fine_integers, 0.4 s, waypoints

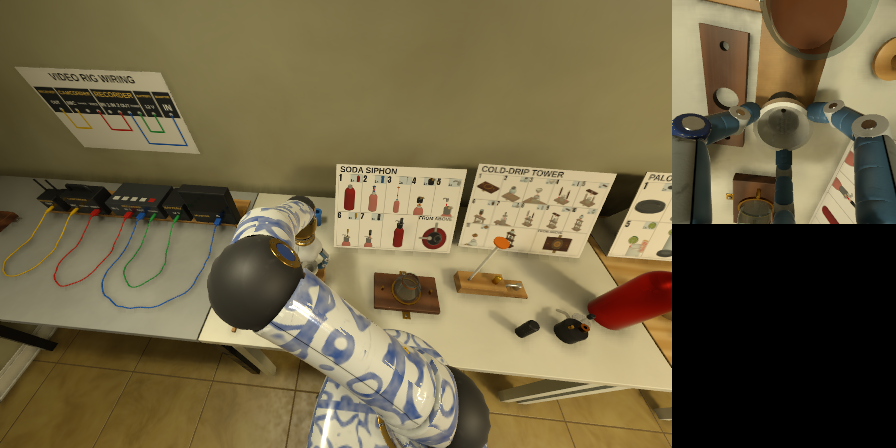R 401 279 919, 1 0 -100, 94 -34 1, 50, tips 0 -33 146, 28 16 146, -29 17 146. Base. Camera 16 159 1600, 63 6 -77, 10 -100 0
40094,27946,91936,25702,18012,118,4987,0,-3314,14601,2788,1606,14597,-2903,1670,14607,0,0,0

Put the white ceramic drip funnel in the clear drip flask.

39351,14412,96560,24592,19454,90,3523,0,-1626,14016,699,427,13689,-677,407,13652,26,0,4
